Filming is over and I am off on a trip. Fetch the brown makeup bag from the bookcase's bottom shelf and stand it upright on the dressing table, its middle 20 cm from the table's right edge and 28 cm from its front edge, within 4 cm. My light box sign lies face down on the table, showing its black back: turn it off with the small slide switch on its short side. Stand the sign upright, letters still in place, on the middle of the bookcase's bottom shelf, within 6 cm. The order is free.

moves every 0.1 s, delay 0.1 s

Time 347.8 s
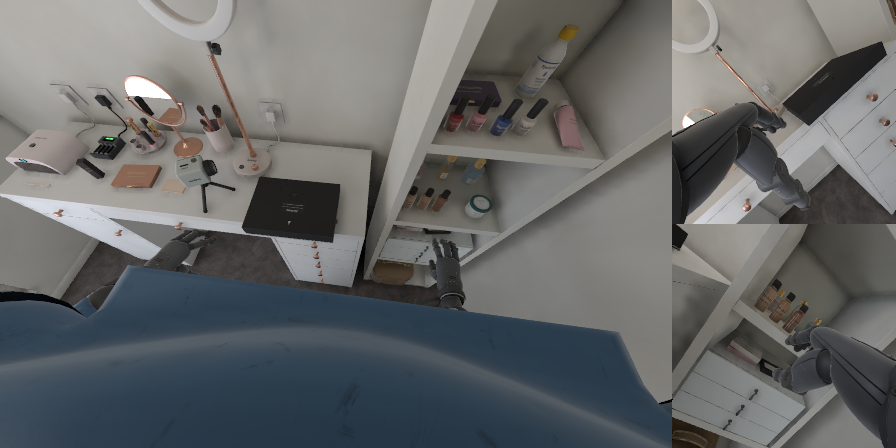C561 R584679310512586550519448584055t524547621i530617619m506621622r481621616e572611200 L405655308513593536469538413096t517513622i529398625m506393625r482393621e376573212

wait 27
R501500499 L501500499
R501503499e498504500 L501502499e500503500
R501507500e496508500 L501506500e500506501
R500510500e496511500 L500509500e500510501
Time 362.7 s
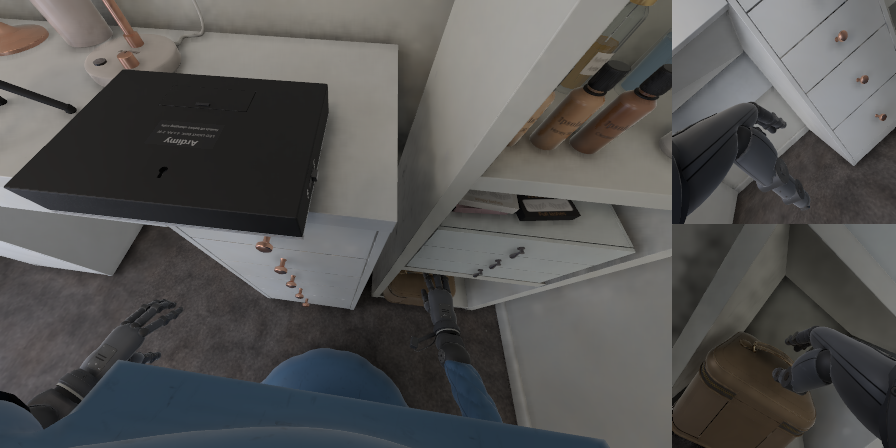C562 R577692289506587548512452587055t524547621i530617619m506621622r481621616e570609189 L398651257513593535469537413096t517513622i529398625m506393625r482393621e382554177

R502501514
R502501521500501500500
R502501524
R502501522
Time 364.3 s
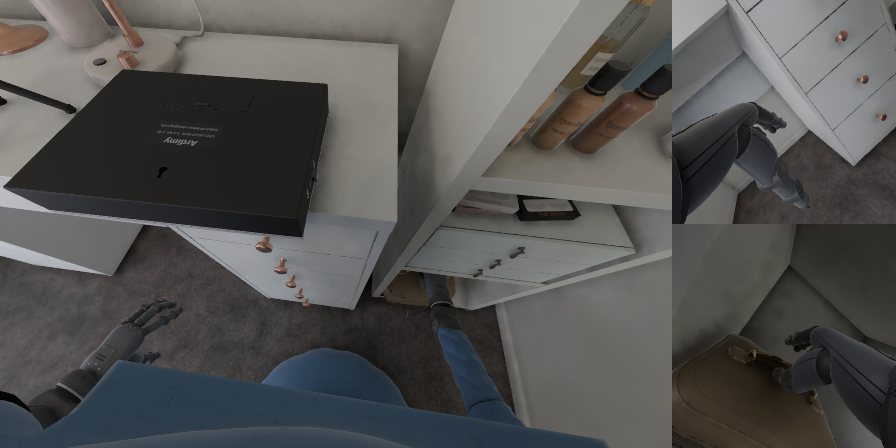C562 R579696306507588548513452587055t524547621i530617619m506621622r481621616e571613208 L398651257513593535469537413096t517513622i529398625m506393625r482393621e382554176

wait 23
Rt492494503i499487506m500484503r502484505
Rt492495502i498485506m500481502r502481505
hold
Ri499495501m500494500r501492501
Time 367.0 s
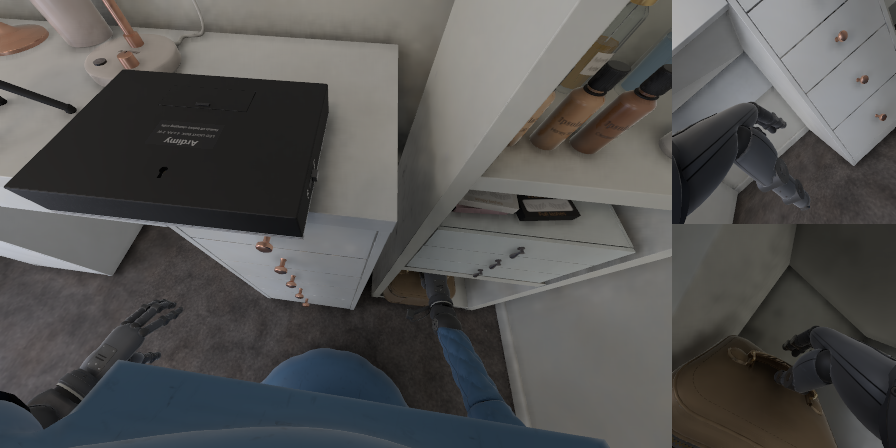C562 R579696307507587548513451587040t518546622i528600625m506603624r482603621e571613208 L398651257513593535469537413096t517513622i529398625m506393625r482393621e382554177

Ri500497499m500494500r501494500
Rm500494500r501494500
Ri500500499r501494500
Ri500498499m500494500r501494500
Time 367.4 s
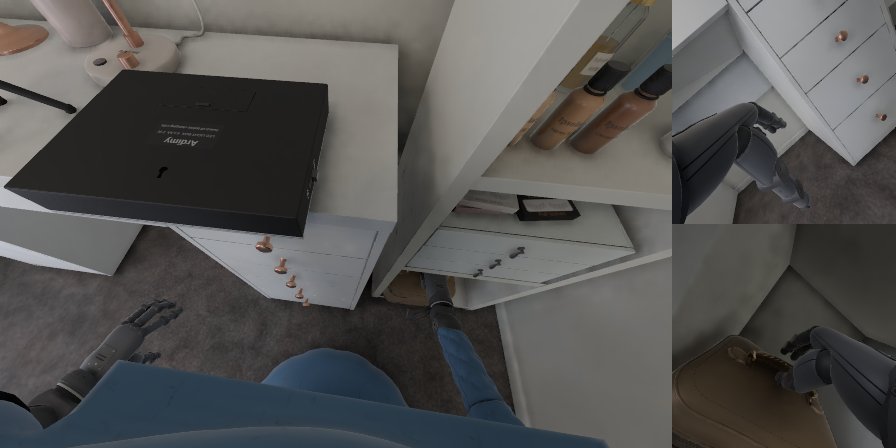C562 R579696307507587548513452587035t518545622i528597625m506597624r483596621e571613208 L398651257513593535469537413096t517513622i529398625m506393625r482393621e382554177

Ri500495500m500494500r501494500
Rm500494500r501494500
Rt499494501i500495500m500495500r501494500
Ri500495500m500495500r501494500
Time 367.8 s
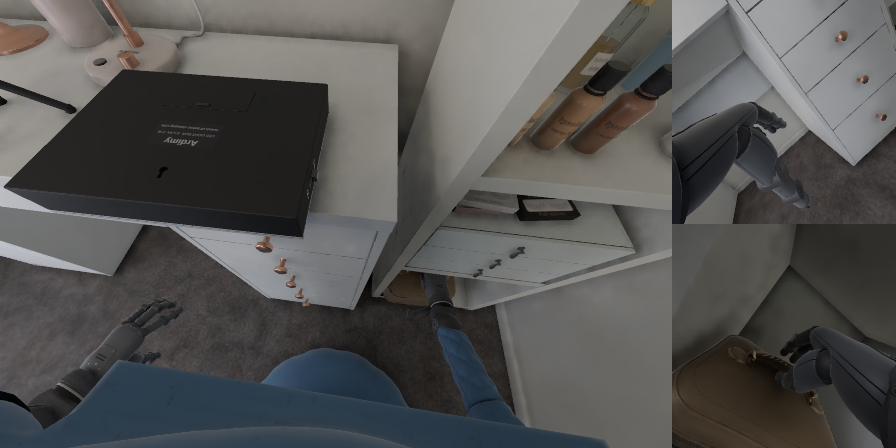C562 R579696307507587548513452587029t518545622i528592625m506590624r484588621e571613208 L398651257513593535469537413096t517513622i529398625m506393625r482393621e382554177

Rt499493501i500495500m500495500r501494500
Rt499492501i500495500m500495500r500495500
Rt499492502i500495500m500495500r500495500
Rt499491502i500495500m500495500r500495500
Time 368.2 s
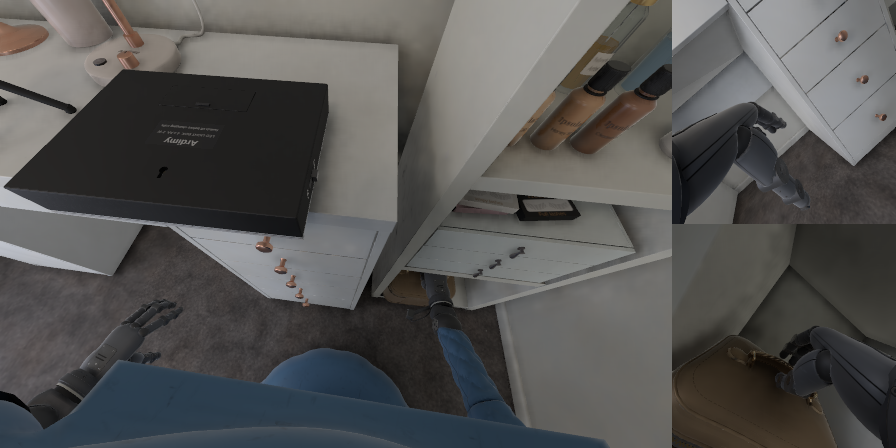C562 R579696307507587548513451586025t518543622i527585625m506583624r484581621e571613208 L398651257513593535469537413096t517513622i529398625m506393625r482393621e382554177

Rt499491502i500495500m500495500r500495500
Ri500495500m500495500r500495500
Rt499491502i500495500m500495500r500495500
Rt499491502i500495500m500495500r500495500
Ri500495500m500495500r500495500
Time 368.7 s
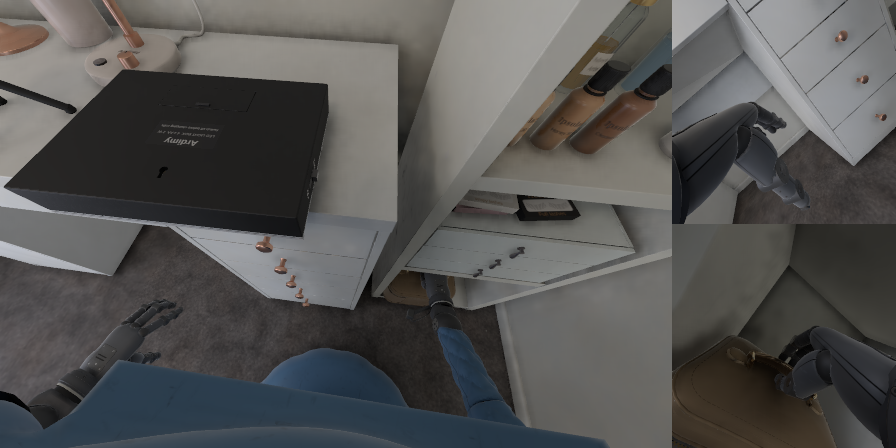C562 R579696307507587548513451586020t518541622i526579625m506577624r485575621e571613208 L398651257513593535469537413096t517513622i529398625m506393625r482393621e382554177

R500501498t499491502i500495500m500500501r500496500
Ri500495500m500501500r500501500
Ri500495500
Rt500498500m500497499r500499500
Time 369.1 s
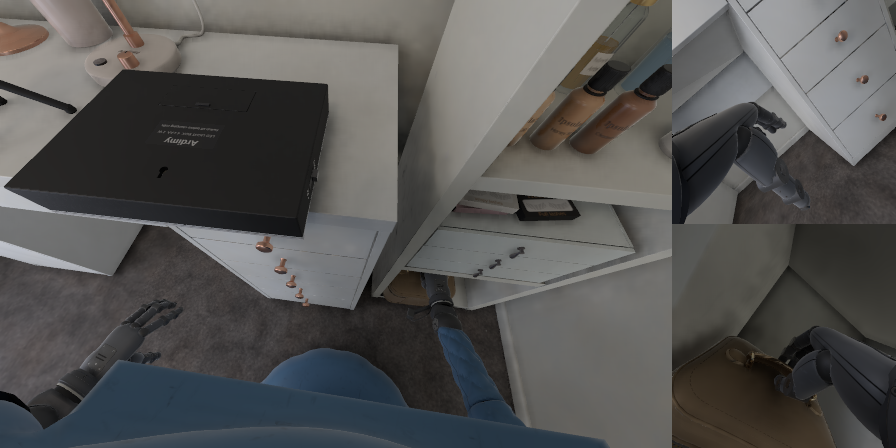C562 R579695307507587549513451586019t518539622i526574625m506576625r485573621e571613208 L398651257513593535469537413096t517513622i529398625m506393625r482393621e382554177

Rt501513495i499488497m500492498r500497500
Rt503526487i498480494m500488497r500495499
Rt504529484i498477493m500488497r500494499
Rt503520488m500490497r500495499
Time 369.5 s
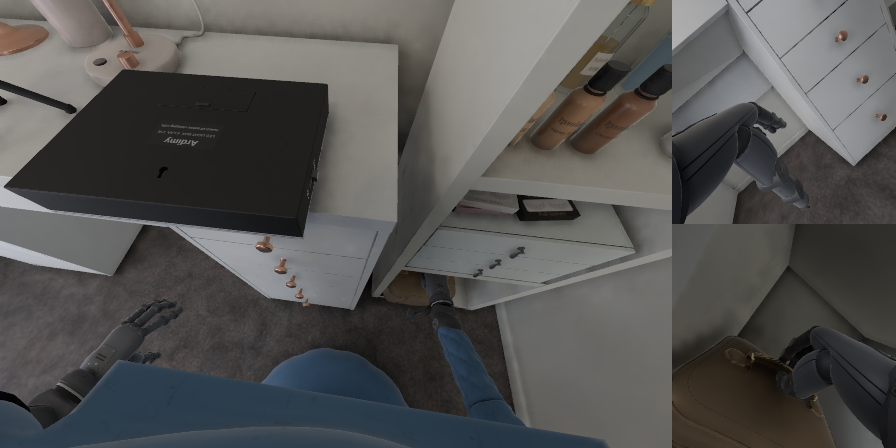C562 R579695307507587549513451586002t518551617i525568624m506570623r485570620e571613208 L398651257513593535469537413096t517513622i529398625m506393625r482393621e382554177

Ri498480493m500490497r500496499
Rt504518489
Rt504519488i498479493m500489497r500496499
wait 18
Rt505520488r500497500
R500501495499500500500
R500498491501500499500
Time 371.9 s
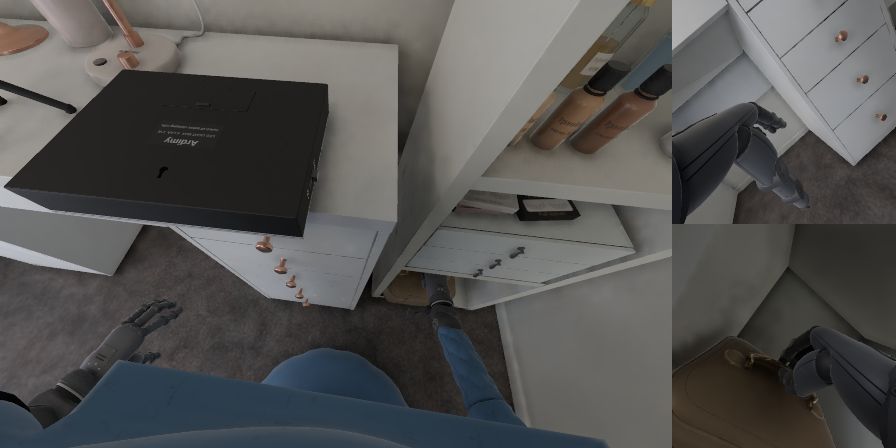C562 R579695307507587549512450586001t518551617i525568624m506569623r486568620e571613208 L398651257513593535469537413096t517513622i529398625m506393625r482393621e382554177

R500493487503499499500
R501489484505499500500t505521487i498479493m500489497r500496499
R503485482506500499500
R503482480507500499500t506524485
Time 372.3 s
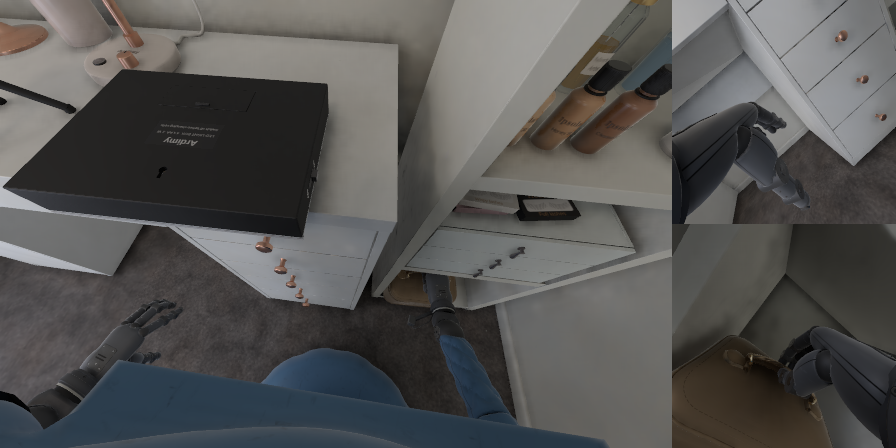C562 R579692301507584554511446583000t518550618i525566624m506568624r486566620e572611200 L398651257513593535469537413096t517513622i529398625m506393625r482393621e382554176

R503481477507500499500
R504483473506501499500i498479493r500497500
R503484470505501500500
R500483466504500500500
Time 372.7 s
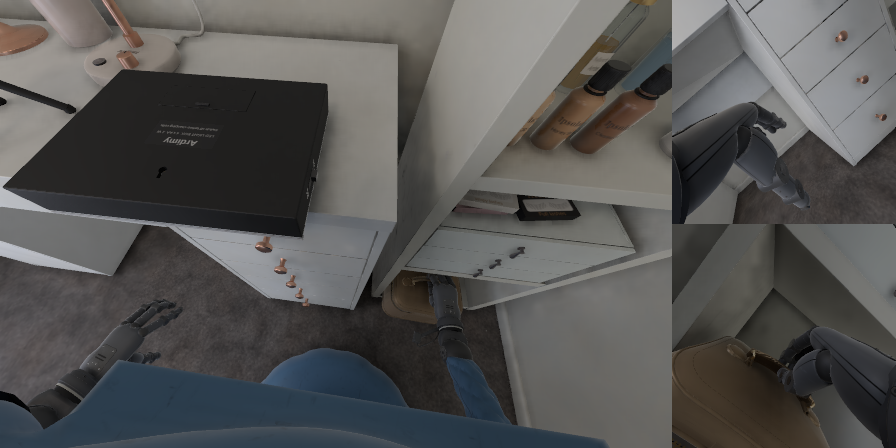C562 R581685291509578561510438578000t519550618i525566624m506566623r486563620e573608187 L398651257513593535469537413096t517513622i529398625m506393625r482393621e382554176

R497480461503499500500t505526484i498479492m500491497r500497499
R494478456502498500500
R492478455502497500500
R492478457502496499500
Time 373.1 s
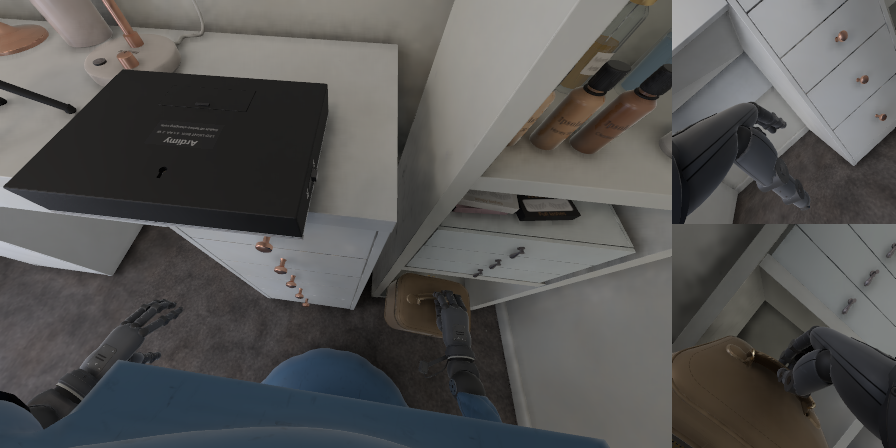C562 R579677273508576564509435576000t519550619i525566624m506566624r486562620e573600170 L398651257513593535469537413096t517513622i529398625m506393625r482393621e382554177

R492480462502496500500
R494483469
R496488478501498500500
R498494489
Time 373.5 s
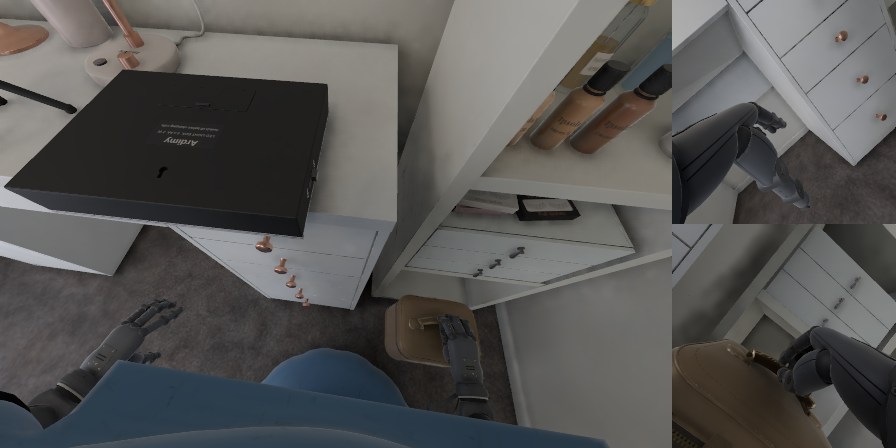C562 R576670258505575566505433574000t519551619i525566624m506566624r486562620e575591160 L398651257513593535469537413096t517513622i529398625m506393625r482393621e382554177

hold
hold
hold
hold
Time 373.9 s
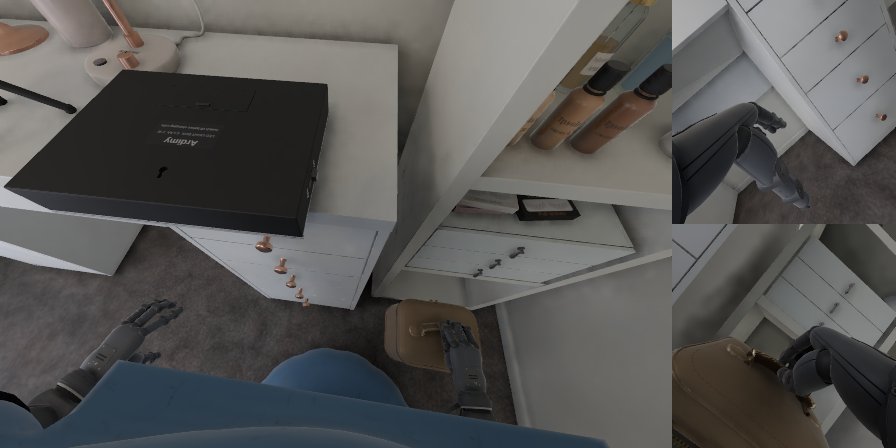C562 R575669257505574567504433574000t519551619i525566624m506566624r486562620e575591159 L398651257513593535469537413096t517513622i529398625m506393625r482393621e382554177

hold
R500499500
hold
hold
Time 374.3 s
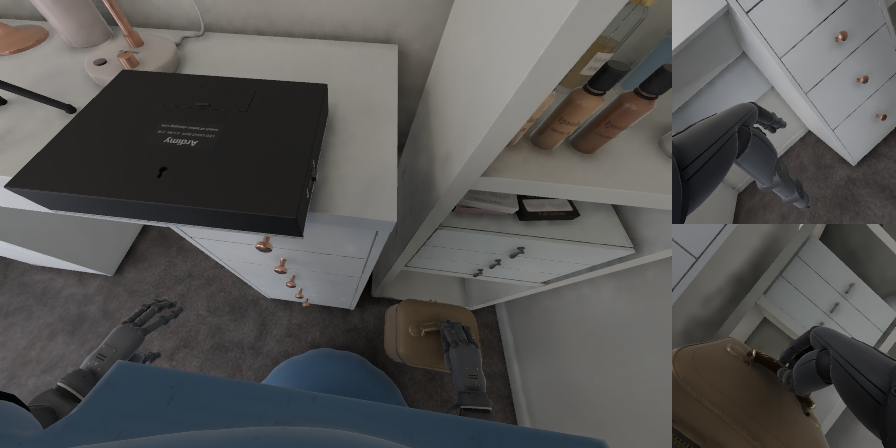C562 R575670257505574567504433574000t519551619i525566624m506566624r486562620e575591160 L398651257513593535469537413096t517513622i529398625m506393625r482393621e382554177

hold
hold
hold
hold
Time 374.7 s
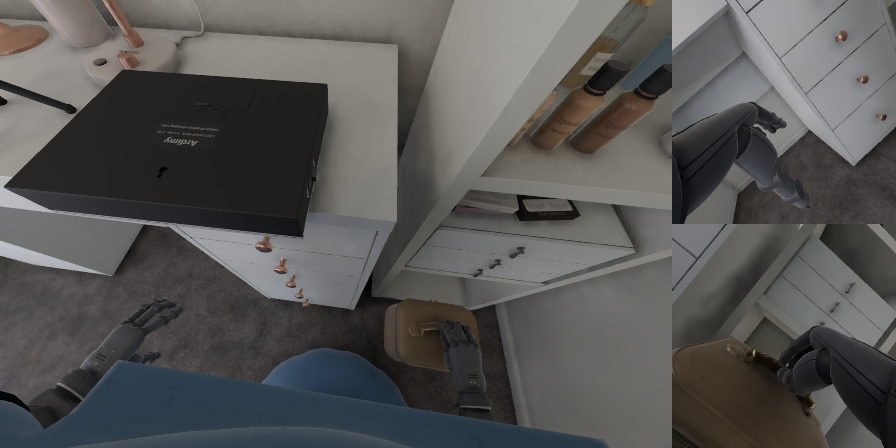C562 R575670257505574567504433574000t519551619i525566624m506566624r486562620e575591160 L398651257513593535469537413096t517513622i529398625m506393625r482393621e382554177

hold
hold
Rt505526483i498478492r500499500
hold
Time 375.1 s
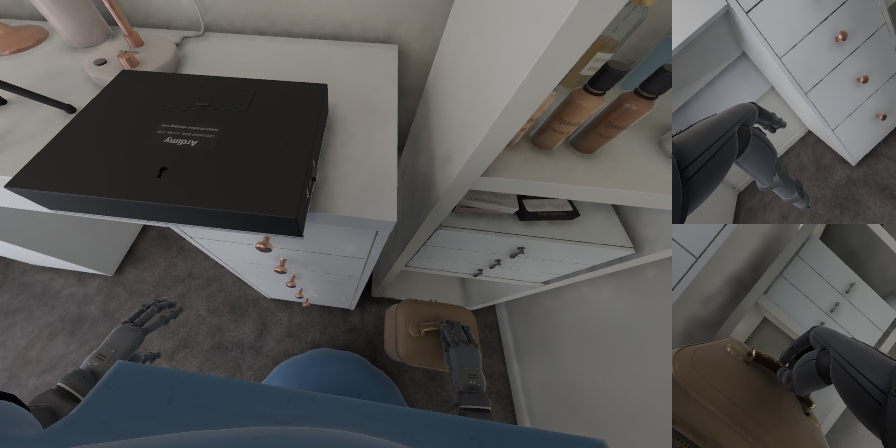C562 R575670257505574567504433574000t519551619i525566625m506566624r486562620e575591160 L398651257513593535469537413096t517513622i529398625m506393625r482393621e382554177

hold
hold
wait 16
R500496499 L500497500
R500492500e499495498 L500493500e499496499
